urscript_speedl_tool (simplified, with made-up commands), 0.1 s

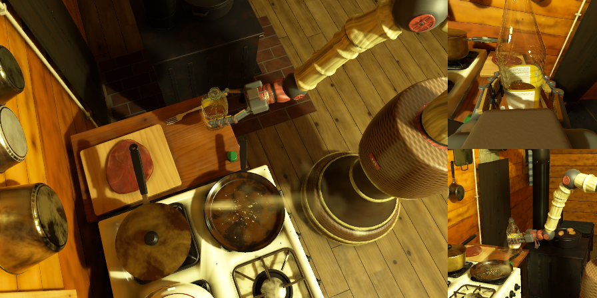R -37 969 537, -95 27 -17, -22 -17 96, 74. Camera 1081, 0 92 38, 100 0 0

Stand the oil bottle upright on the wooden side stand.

speedl(in_tool([-0.032, 0.047, 0.017, 0.07, 0.04, 0.40]), a=5)
rq_move(118)
